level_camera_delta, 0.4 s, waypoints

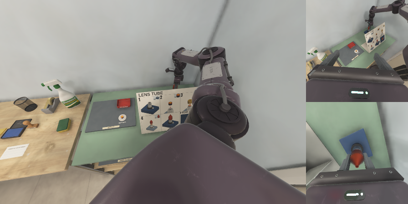R 194 595 659, 0 100 0, 20 0 98, 39. L -402 143 117, 43 57 70, 82 7 -57, 110. Base. Head -50 51. Camera 706, 0 77 63, 100 0 0

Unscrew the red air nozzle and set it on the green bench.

R498474500500512501490 L500500500500500500500 B500500500
